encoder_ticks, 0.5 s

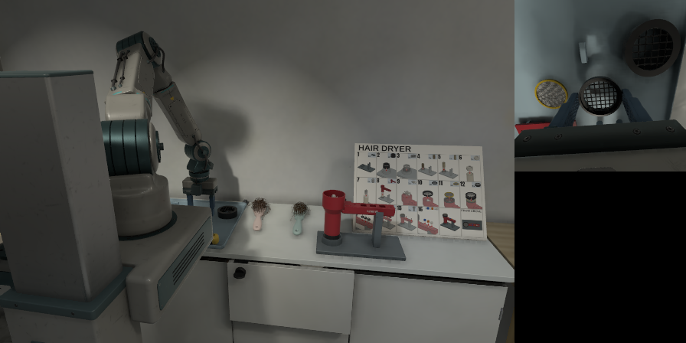R joints -25 56 -25 110 54 26 -42, 525 41 40, 0 1 -100, 2 -100 -1, 65. Torso joints 585. Base. Camera -568 -400 557, 93 20 -31, 21 -98 -2
1764,2688,1764,3298,2660,2346,1574,65,585,0,0,2048

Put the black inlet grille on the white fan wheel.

1865,2592,1722,3359,2592,2380,1487,59,585,0,0,2048
